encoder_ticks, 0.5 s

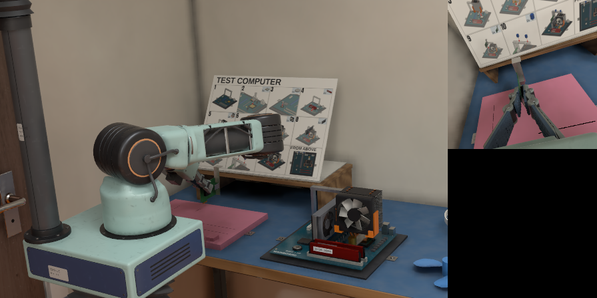R joints 18 96 79 107 31 -84 98, 621 274 82, 76 2 -65, 0 -100 -3, 7. Torso joints 392. Base. Camera -940 -894 726, 79 55 -27, 55 -83 -8
2253,3145,2943,3270,2398,1097,3166,7,392,0,0,2048

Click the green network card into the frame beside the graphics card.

2466,3116,2912,3436,2378,1131,3143,0,394,0,0,2048
